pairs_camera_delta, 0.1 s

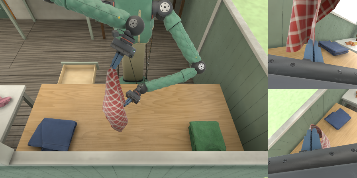R -96 -110 809, -49 85 19, -77 -52 36, 2. L -68 115 1243, -64 57 -52, -77 -53 36, 2. Base. Camera 2116, 1 -57 -82

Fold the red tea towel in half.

R: position x=+0 y=+0 z=+0 rotation rx=+0.0 ry=+0.0 rz=+0.1 grip=-2 | L: position x=+0 y=+0 z=+0 rotation rx=-0.2 ry=+0.1 rz=+0.0 grip=-2 | base forward=+0 left=+0 turn_left=+0.0
